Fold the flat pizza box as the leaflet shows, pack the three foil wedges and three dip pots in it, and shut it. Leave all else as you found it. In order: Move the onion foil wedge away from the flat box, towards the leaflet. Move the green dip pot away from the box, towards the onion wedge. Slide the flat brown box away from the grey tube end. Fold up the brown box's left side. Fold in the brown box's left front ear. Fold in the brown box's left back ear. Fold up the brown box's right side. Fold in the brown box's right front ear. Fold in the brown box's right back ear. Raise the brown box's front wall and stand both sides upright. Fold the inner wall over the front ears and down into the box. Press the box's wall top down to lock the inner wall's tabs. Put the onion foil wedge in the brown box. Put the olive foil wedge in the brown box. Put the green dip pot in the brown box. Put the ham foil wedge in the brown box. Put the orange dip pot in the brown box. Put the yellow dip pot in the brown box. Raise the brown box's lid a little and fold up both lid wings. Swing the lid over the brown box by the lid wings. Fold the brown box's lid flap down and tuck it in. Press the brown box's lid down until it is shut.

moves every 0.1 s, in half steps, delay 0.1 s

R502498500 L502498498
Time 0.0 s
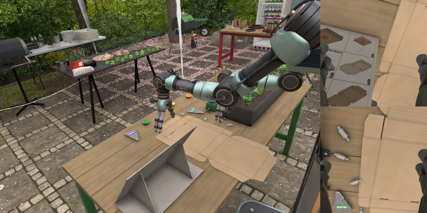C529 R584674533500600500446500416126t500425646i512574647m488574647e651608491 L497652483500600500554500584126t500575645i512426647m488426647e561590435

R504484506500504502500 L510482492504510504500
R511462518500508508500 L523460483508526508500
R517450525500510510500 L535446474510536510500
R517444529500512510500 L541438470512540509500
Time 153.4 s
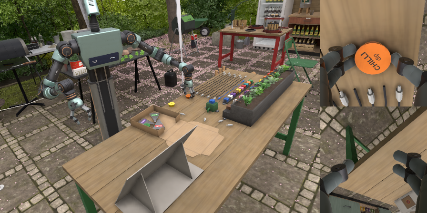C529 R369671534528594482595475518058t500462646i512537647m488537647e293642589 L546703660500600500441500581050t500533645i512467647m488465647e489627712

Lt500495500i500505500m500506500
Lt500500501i500501500m500506500
Lt500499500i500501500m500501500
Lt500495499i500503499m500503499
L500498500t500491497i500506498m500504498
Lt500490497i500507498m500506498
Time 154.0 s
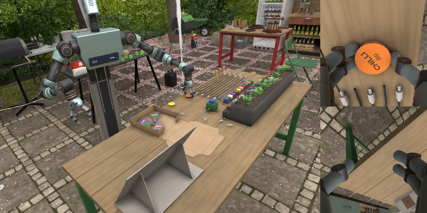C529 R369671534528594482595475518058t500462646i512537647m488537647e293642589 L546703660500600500441500581044t500531646i512470647m488469647e489627712

hold
Lt500491498i500507499m500507499
hold
L498478502
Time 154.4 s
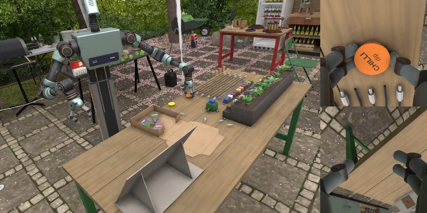C529 R369671534528594482595475518058t500462646i512537647m488537647e293642589 L546703659500600500441500581042t500529645i512470646m488470646e489627712

L498442502
L496420498500502500500
L492420490500506500500
L485438469500514500500
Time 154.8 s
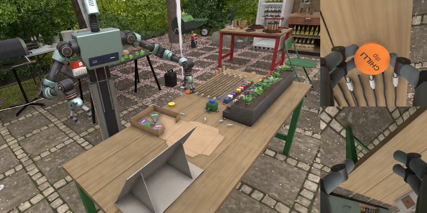C529 R369671534528594482595475518058t500462646i512537647m488537647e293642589 L546691659500600500442500582042t500529645i512470646m488470647e493620716

L471462441500528500500
L460480418500540500500
L454492402500546500500
L451498394500550500500
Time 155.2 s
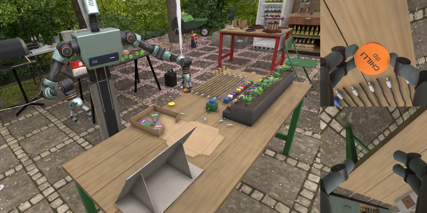C529 R369671534528594482595475518058t500462646i512537647m488537647e293642589 L540684645500600500463500593042t500529645i512470646m488470647e493624711

L449500390500552500500
L449500390500552500500
L449500394500550500500
L449500392500552500500
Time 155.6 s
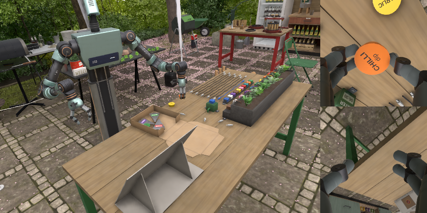C529 R369671533528594482595475518058t500462646i512537647m488537647e293642589 L528685621500600500501500600042t500529645i512470646m488470647e484640688

L451500396500550500500
L451500396498550500500
L451502394498552500500
L451502396500552498500
